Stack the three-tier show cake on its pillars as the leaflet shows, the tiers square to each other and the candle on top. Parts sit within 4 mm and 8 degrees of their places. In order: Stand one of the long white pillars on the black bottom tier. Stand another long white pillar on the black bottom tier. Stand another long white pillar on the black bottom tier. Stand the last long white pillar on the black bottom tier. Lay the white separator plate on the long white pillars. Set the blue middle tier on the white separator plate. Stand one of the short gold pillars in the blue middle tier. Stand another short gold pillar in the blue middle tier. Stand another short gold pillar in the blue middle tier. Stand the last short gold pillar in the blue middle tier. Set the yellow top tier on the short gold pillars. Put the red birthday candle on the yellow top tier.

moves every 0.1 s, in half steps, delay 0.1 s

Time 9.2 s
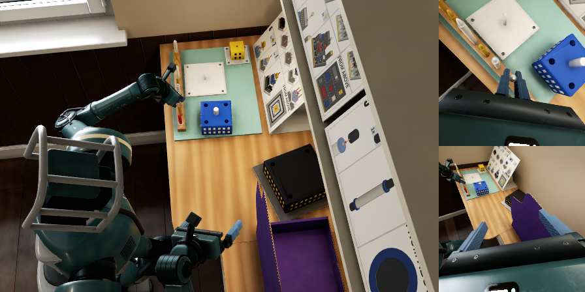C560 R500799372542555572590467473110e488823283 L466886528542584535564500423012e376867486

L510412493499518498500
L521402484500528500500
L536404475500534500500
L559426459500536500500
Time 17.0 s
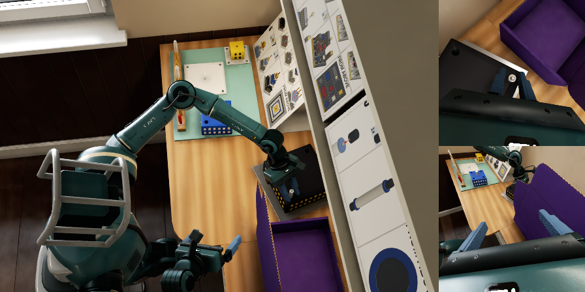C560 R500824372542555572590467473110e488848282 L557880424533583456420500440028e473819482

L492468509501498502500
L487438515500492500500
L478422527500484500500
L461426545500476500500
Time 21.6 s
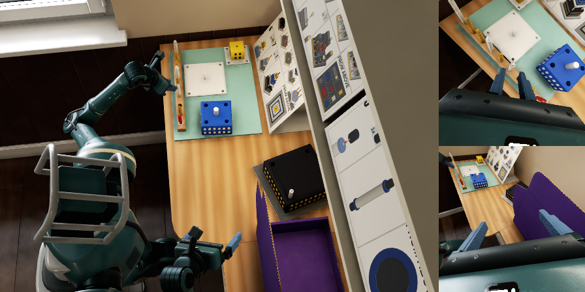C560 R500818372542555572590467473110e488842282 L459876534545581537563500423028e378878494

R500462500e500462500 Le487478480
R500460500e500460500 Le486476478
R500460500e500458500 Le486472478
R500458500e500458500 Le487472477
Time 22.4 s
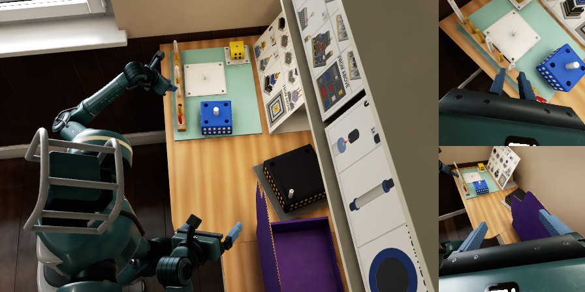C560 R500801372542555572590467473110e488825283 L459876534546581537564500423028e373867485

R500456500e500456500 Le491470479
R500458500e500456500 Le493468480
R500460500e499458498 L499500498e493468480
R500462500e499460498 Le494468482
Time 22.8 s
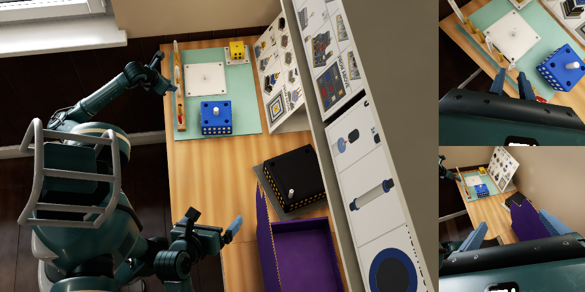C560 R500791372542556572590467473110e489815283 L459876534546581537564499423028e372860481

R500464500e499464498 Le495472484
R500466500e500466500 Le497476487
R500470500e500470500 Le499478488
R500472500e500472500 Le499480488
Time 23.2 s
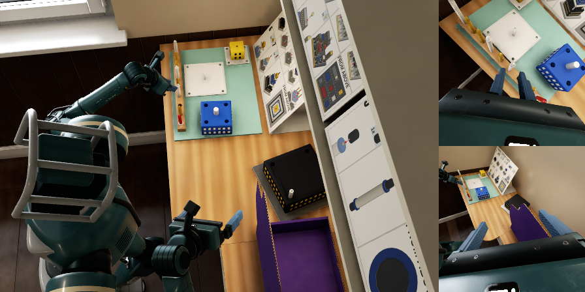C560 R500783372542555572590467473110e488807282 L459876534546581537564499423028e371854478

R500476500e500476500 Le498482491
R500482500e499480498
R500486500
R500490500e501492502 Le499494496
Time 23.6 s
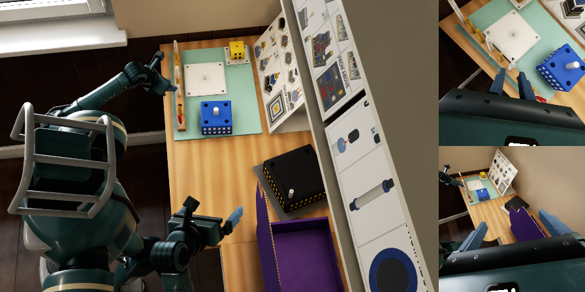C560 R500778372542556572590467473110e488802282 L459876534546581537564499423028e371850476

R500494500 L500498500
hold
hold
hold
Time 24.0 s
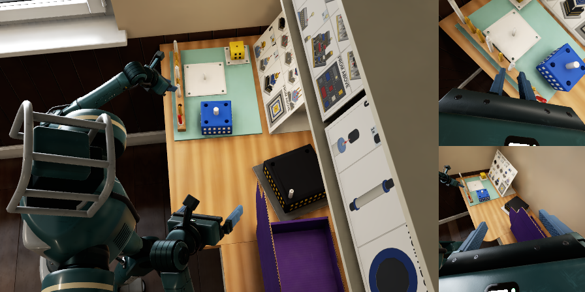C560 R500777372542555572590467473110e488801282 L459876534546581537564499423028e371850476

L505506504503502500500
L510516507
L517530512
L523538517
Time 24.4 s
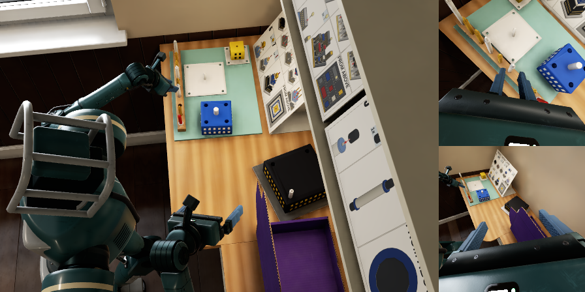C560 R500777372542555572590467473110e488801282 L460878535546581538563500422028e372850476

L523536517
L518530514
L513524510
L510518507500500500481
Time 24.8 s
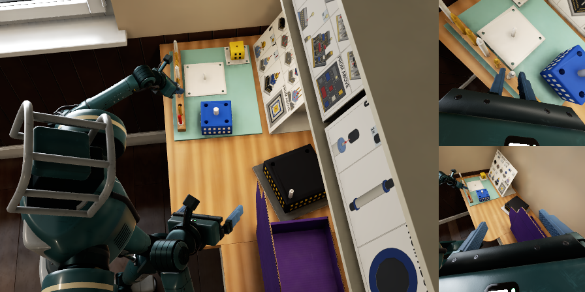C560 R500777372542555572590467473110e488801282 L464886538546581538563500422028e376852478

L506508505
hold
hold
hold
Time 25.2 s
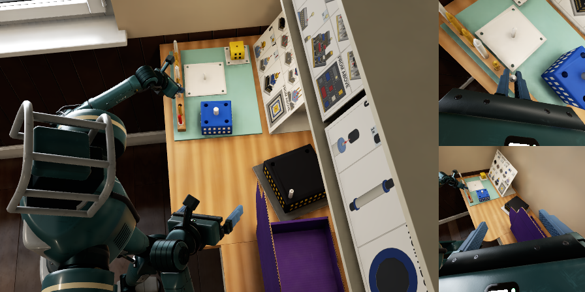C560 R500777372542555572590467473110e488801282 L466887539546581538563500422012e377853478

hold
L499500498500500500496
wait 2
L500486500
L502466499
L503436498500504500500
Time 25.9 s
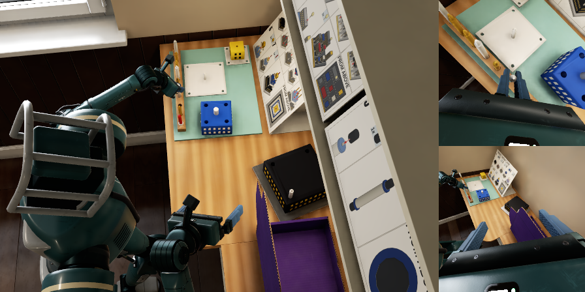C560 R500777372542555572590467473110e488801282 L465885539546581538563500422012e377852479

L506414495500508500500
L520402490499510498500
L535406480500512500500
L558424468500512500500
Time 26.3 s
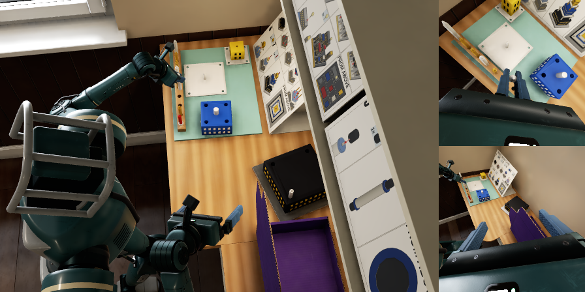C560 R500777372542555572590467473110e488801282 L468867537548580535558500419012e378848484

L577450456500512500500
L590476446500514500500
L593492444500514500500
L592500439499514498500
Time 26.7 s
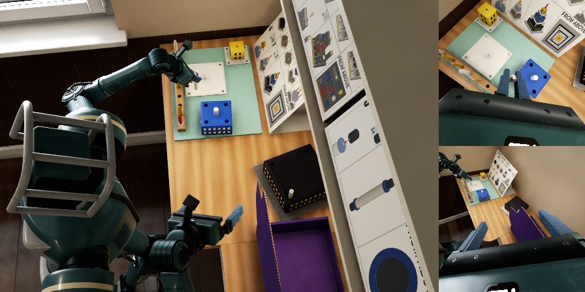C560 R500777372542555572590467473110e488801282 L485858527551581530550501414012e387843495

L591502438499514498500
L591502435499514498500
L592502432499514498500
L589502429499514498500
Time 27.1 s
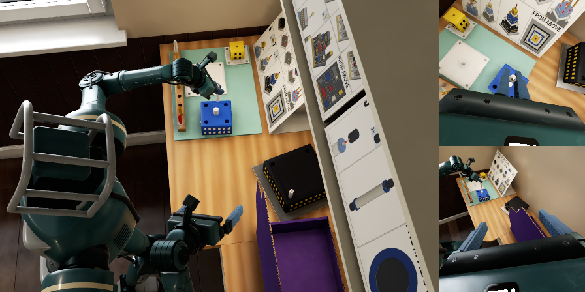C560 R500777372542555572590467473110e488801282 L504859514553581525542500409012e401837503

L586502428499514498500
L583502428499514498500
L584502425499514498500
L583504421499514498500
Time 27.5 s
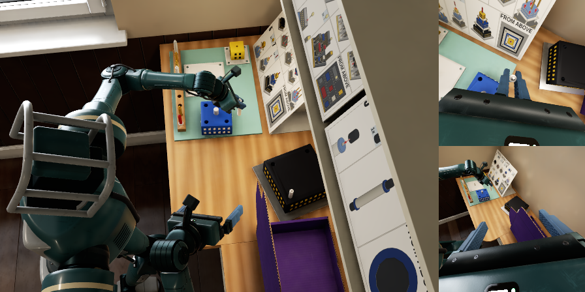C560 R500777372542556572590467473110e488801282 L522859499555581519533500406012e419833507

L582502419500514497500
L581502418500514497500
L579502416500514500500
L578502417500514500500
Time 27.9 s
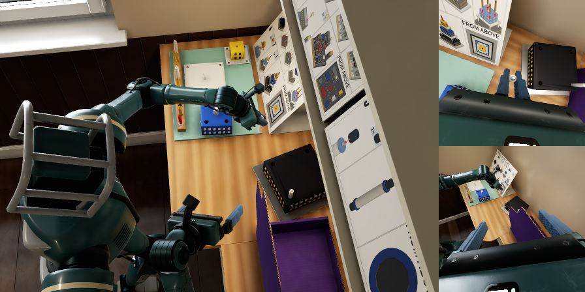C560 R500777372542556572590467473110e488801282 L539860482558581514523500403012e438840499

L576500419499514498500
L573502418499514498500
L575502417500514500500
L576502419500514500500
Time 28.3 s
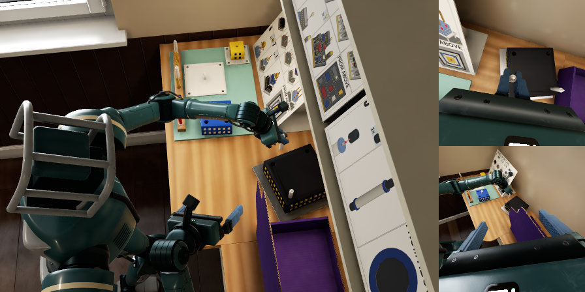C560 R500777372542556572590467473110e488801282 L555861465558581508513500401012e456842487

L575502420499514498500
L571502422499512498500e559488432
L566502429500512497500e553478441
L550502447e539472465
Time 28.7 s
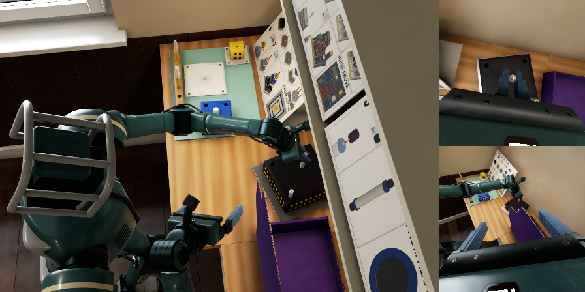C560 R500777372542556572590467473110e488801282 L571861448559581502504499400012e470840473

L530500470500506500500
L513500487
hold
hold
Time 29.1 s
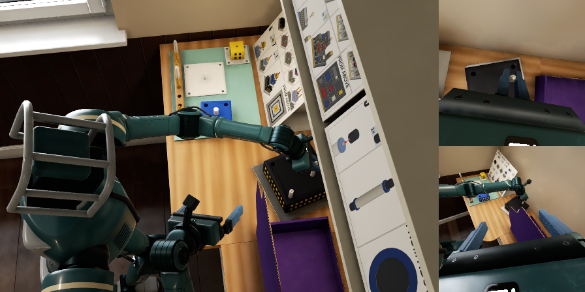C560 R500777372542555572590467473110e488801282 L577861442559581500500500400012e476835467

hold
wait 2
L512502496
L527504492
L545508486
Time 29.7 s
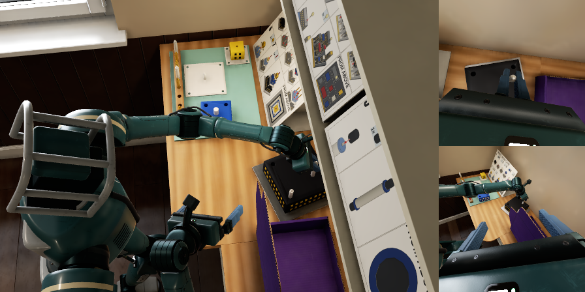C560 R500777372542555572590467473110e488801282 L578861442559581500500500400012e477835466

L556516484e537460459
L543524490e526470468
L520530497e511490481
L506532498
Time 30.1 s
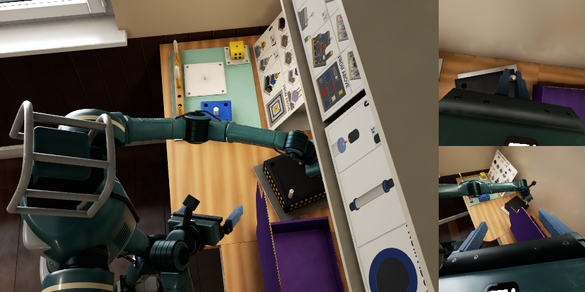C560 R501777372542555572590467473110e488801282 L588865439559581500500500400012e483829459

L502528499
L500530500
L497538500
L499542498
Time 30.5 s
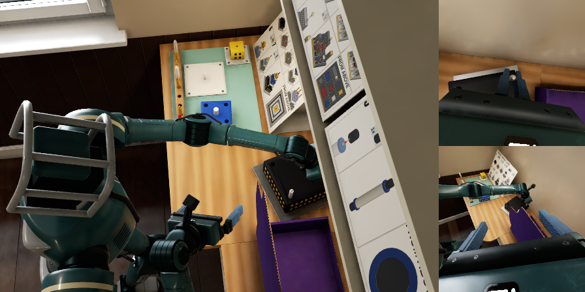C560 R500777372542555572590467473110e488801282 L589871439560580500500500400012e483830457

L499540498
L499532498
L498522497
L498512497
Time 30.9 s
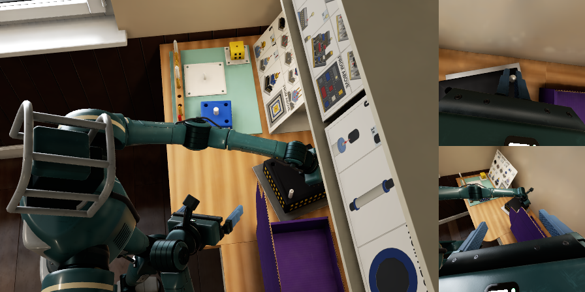C560 R500777372542555572590467473110e488801282 L589879439560580500500500400012e483832455

hold
hold
hold
L500500500500500500500
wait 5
L500500500
hold
L500500500500500500516
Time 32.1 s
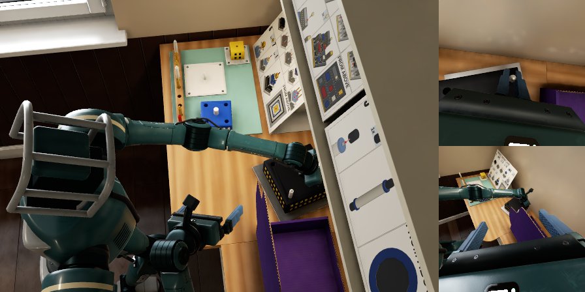C560 R500777372542555572590467473110e488801282 L589880439560580500501500400012e483832455

hold
hold
hold
hold
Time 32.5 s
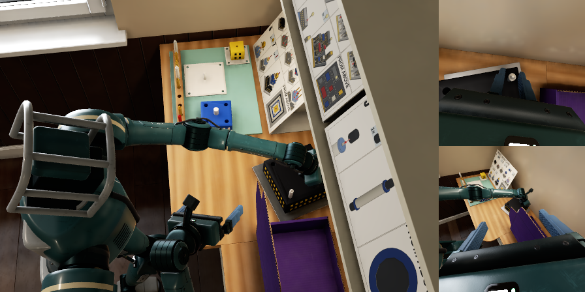C560 R500777372542555572590467473110e488801282 L589880439560580500501500400028e483832455

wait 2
L500500500498500501500e500506490
Le499512483
L499502498e498514481
Le498514481
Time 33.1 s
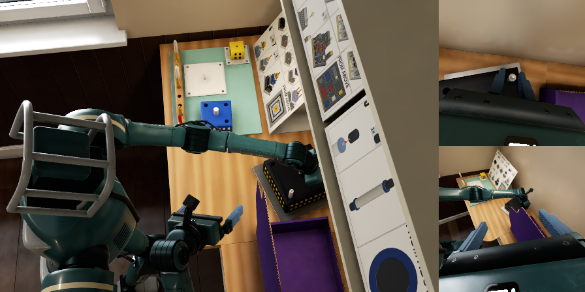C560 R500777372542555572590467473110e488801282 L589880439559581500500499400028e482833453

hold
L500500500501500502500
Le500502493
hold
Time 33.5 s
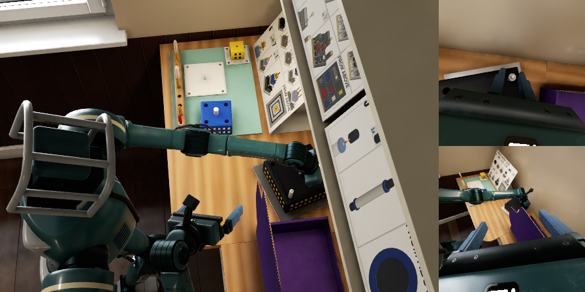C560 R500777372542555572590467473110e488801282 L589880439559581500500500400028e482835451

hold
L500500500
L500498500
L499486498
L496466501499498498500e501492524
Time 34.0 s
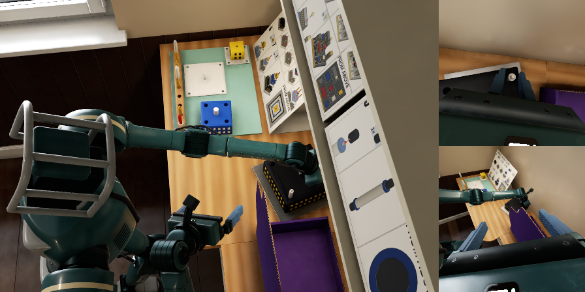C560 R500777372542555572590467473110e488801282 L589879439559581500500500400028e482835450

L491436505499496498500e499486538
L483412511500496500500
L467402516500496500500
L447412526500494500500
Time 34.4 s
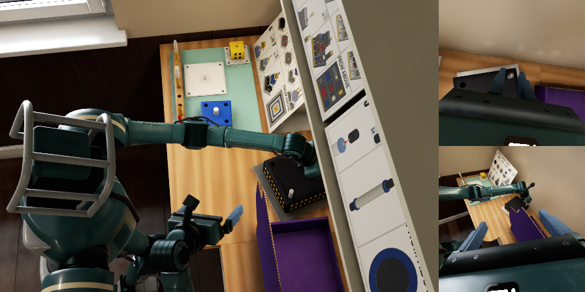C560 R500777372542555572590467473110e488801282 L586864440559580501503500400028e482833457

L425438537500494500500
L410464547500494500500
L402492550498494501500
L398506551498494501500
